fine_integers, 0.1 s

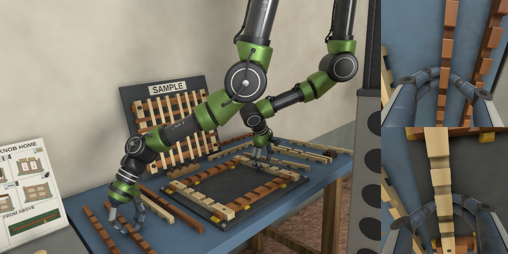R 315 -75 32, 0 1 -100, 12 99 1, 25, tips 0 -22 144, 12 20 146, -12 20 146. L 405 517 20, 0 1 -100, 15 99 1, 11, tips 0 14 145, 12 -14 146, -12 -14 146. Base. Camera -251 863 494, 70 -67 -25, -70 -70 -8
31519,-7500,3226,1959,31320,145,2477,0,-2178,14445,1151,2006,14622,-1152,2011,14610,40482,51663,2049,2434,31302,104,1094,0,1383,14465,1152,-1422,14638,-1151,-1422,14643,0,0,0

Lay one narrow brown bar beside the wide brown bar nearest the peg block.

31489,-7513,3190,1961,31324,145,979,0,-799,13987,1151,828,14237,-1152,867,14244,40484,51664,2044,2428,31300,106,0,0,-72,13811,1151,-228,14130,-1151,-126,14142,5,14,6
